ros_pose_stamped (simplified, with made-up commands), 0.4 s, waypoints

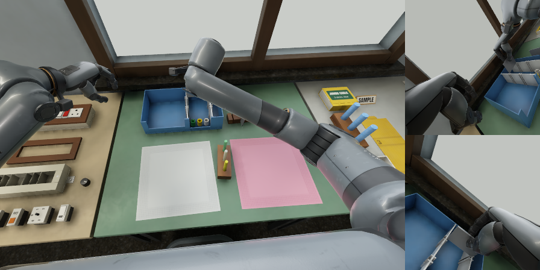R 647 -38 917, 9 0 -100, 100 2 9, 0, tips 16 40 123, 24 54 125, 6 54 124, -14 42 56. L 564 238 982, 29 -16 -94, -83 44 -33, 30, tips 17 -23 124, 26 -70 125, 6 -70 124, -13 -41 67. Base. Camera 121 -6 1362, 56 -5 -83, -9 -100 0
right_pose: {position: {x: 0.6471, y: -0.0377, z: 0.9167}, orientation: {x: 0.701, y: 0.712, z: 0.031, w: 0.030}}
right_gripper: {position: 0.0000}
right_thumb: {thumb_x: 0.0164, thumb_y: 0.0400, thumb_z: 0.1233}
right_index: {index_x: 0.0241, index_y: 0.0541, index_z: 0.1247}
right_middle: {middle_x: 0.0056, middle_y: 0.0541, middle_z: 0.1238}
right_ring: {ring_x: -0.0135, ring_y: 0.0422, ring_z: 0.0563}
left_pose: {position: {x: 0.5636, y: 0.2376, z: 0.9822}, orientation: {x: -0.508, y: 0.844, z: -0.147, w: 0.085}}
left_gripper: {position: 0.0300}
left_thumb: {thumb_x: 0.0171, thumb_y: -0.0234, thumb_z: 0.1236}
left_index: {index_x: 0.0256, index_y: -0.0698, index_z: 0.1247}
left_middle: {middle_x: 0.0056, middle_y: -0.0700, middle_z: 0.1244}
left_ring: {ring_x: -0.0131, ring_y: -0.0405, ring_z: 0.0671}
base: {forward: 0.0000, left: 0.0000, turn_left: 0.000}

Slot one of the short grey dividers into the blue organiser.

right_pose: {position: {x: 0.6474, y: -0.0385, z: 0.9025}, orientation: {x: 0.703, y: 0.710, z: 0.032, w: 0.031}}
right_gripper: {position: 0.0002}
right_thumb: {thumb_x: 0.0194, thumb_y: 0.0592, thumb_z: 0.1154}
right_index: {index_x: 0.0232, index_y: 0.0437, index_z: 0.1201}
right_middle: {middle_x: 0.0056, middle_y: 0.0472, middle_z: 0.1199}
right_ring: {ring_x: -0.0134, ring_y: 0.0422, ring_z: 0.0562}
left_pose: {position: {x: 0.5636, y: 0.2374, z: 0.9823}, orientation: {x: -0.508, y: 0.844, z: -0.146, w: 0.085}}
left_gripper: {position: 0.0302}
left_thumb: {thumb_x: 0.0171, thumb_y: -0.0237, thumb_z: 0.1242}
left_index: {index_x: 0.0255, index_y: -0.0698, index_z: 0.1245}
left_middle: {middle_x: 0.0056, middle_y: -0.0701, middle_z: 0.1243}
left_ring: {ring_x: -0.0131, ring_y: -0.0405, ring_z: 0.0672}
